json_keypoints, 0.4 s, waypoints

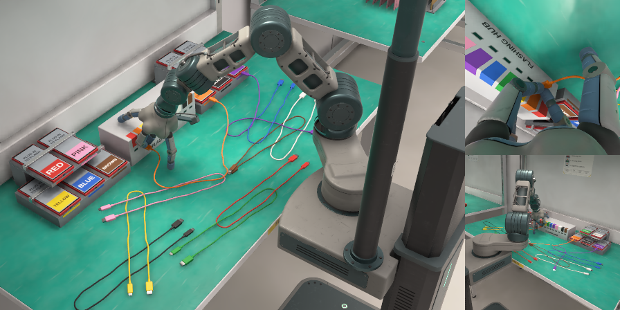R 642 100 68, 47 3 -88, -2 100 2, 0, tips 0 -9 155, 97 0 156, 0 7 157, -98 0 156. Base. Camera -368 1107 1201, 44 -63 -64, -82 -58 0
{"arm": {"points": [586.3, 96.6, 174.3, 642.6, 90.0, 68.1, 642.3, 110.0, 68.6], "thumb": [0.0, -9.0, 155.5], "index": [97.0, 0.0, 155.8], "middle": [0.0, 7.2, 156.5], "ring": [-97.6, 0.0, 155.9]}, "base": [0.0, 0.0, 0.000]}

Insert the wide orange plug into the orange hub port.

{"arm": {"points": [590.9, 76.0, 172.2, 648.6, 87.3, 67.1, 647.0, 107.0, 70.2], "thumb": [0.0, 19.2, 133.7], "index": [97.1, 0.0, 155.7], "middle": [0.0, -34.7, 115.7], "ring": [-97.0, 0.0, 156.0]}}
